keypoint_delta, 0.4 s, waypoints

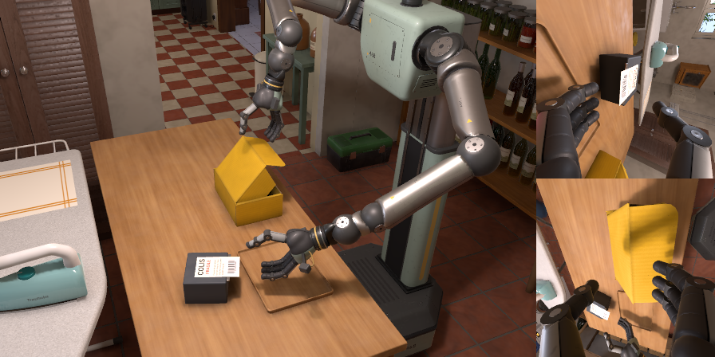R -31 738 1403, -31 94 -14, 87 34 36, 76, tips 0 -48 145, 23 46 147, 0 46 147, -23 46 147. L -17 888 996, -92 39 -1, -39 -92 -1, 76, tips 0 48 145, 23 -45 147, 0 -46 146, -23 -46 147. Base. Camera 998, 0 54 84, 100 0 0

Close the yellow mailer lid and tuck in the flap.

R510559504517508507482494493t500510500i500489500m500489500r500489500 L489514503512528498489472498t500485500i500518500m500518500r500518500 B500500500
